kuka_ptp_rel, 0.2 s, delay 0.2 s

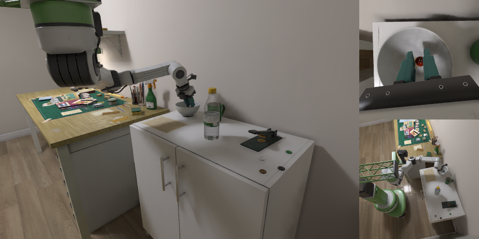R joints -64 74 79 87 -56 -76 144, 925 192 65, 47 12 -88, 26 -97 0, 20. Torso joints 335. Camera 208 -642 370, 57 75 -34, 79 -62 -4

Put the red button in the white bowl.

PTP_REL {A1 0.30, A2 -0.11, A3 0.67, A4 -0.73, A5 0.30, A6 0.74, A7 -0.81}
GRIP(35.2)
SET_torso({t1 -0.9})
